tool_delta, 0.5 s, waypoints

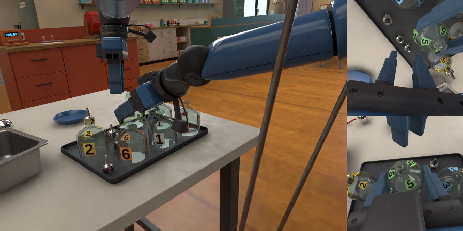R -112 200 606, -68 52 52, 61 0 79, 64. L -153 159 661, -5 99 -16, 6 -16 -99, 31. Base. Camera 282, -2 34 94, 100 5 0

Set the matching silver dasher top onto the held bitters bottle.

R500500500500500500490 L504491553494491378500 B500500500
